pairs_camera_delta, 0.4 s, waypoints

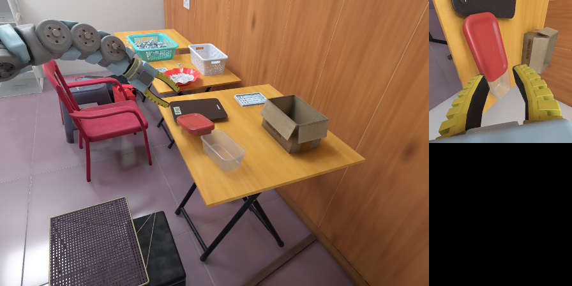R -140 -149 855, 69 47 56, 58 -82 -3, 41. Camera 574, 6 -80 -60

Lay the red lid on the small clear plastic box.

position x=+1 y=+74 z=+59 rotation rx=+0.1 ry=-0.1 rz=-0.1 grip=-1
